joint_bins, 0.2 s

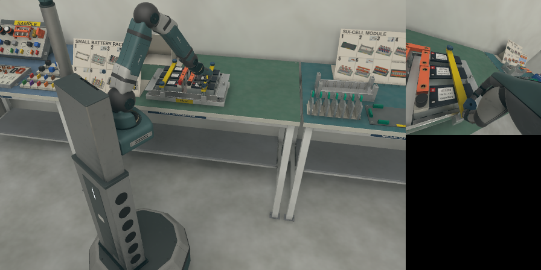R joints -4 25 121 -4 19, 588 59 982, 4 20 -98, 98 -20 -1, 12, tips 15 29 124, 15 66 125, 6 44 63. Torso joints 683. Base. Camera -553 -1097 1947, 54 56 -63, 71 -71 -1

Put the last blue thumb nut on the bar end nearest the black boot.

128 131 128 125 128 0 128 128 128 128 128 128 128 128 128 128 128 128 128
